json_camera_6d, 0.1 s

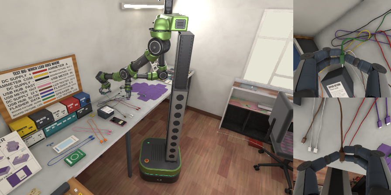R -187 5 1637, 1 84 54, 10 -54 83, 6, tips 0 -13 127, 12 11 130, -12 10 131. L -447 -39 1666, -33 72 62, 90 3 44, 5, tips 0 12 128, 12 -10 130, -12 -10 131. Base. Camera 1757, 2 -86 -50
{"right": {"position": [-0.187, 0.005, 1.637], "rotation": [-0.995, -0.045, 0.092, 0.102, -0.543, 0.834], "gripper": 0.006, "thumb": [0.000, -0.013, 0.127], "index": [0.012, 0.011, 0.130], "middle": [-0.012, 0.010, 0.131]}, "left": {"position": [-0.447, -0.039, 1.666], "rotation": [-0.293, -0.696, 0.655, 0.898, 0.034, 0.438], "gripper": 0.005, "thumb": [0.000, 0.012, 0.128], "index": [0.012, -0.010, 0.130], "middle": [-0.012, -0.010, 0.131]}, "base": [0.000, 0.000, 0.000]}

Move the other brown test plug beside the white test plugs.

{"right": {"position": [-0.195, 0.047, 1.589], "rotation": [-0.955, -0.147, 0.259, 0.298, -0.510, 0.807], "gripper": 0.000, "thumb": [0.000, -0.007, 0.125], "index": [0.012, 0.005, 0.127], "middle": [-0.012, 0.005, 0.128]}, "left": {"position": [-0.447, -0.038, 1.666], "rotation": [-0.293, -0.697, 0.655, 0.898, 0.034, 0.438], "gripper": 0.000, "thumb": [0.000, 0.009, 0.126], "index": [0.012, -0.007, 0.128], "middle": [-0.012, -0.006, 0.128]}, "base": [0.000, 0.000, 0.000]}
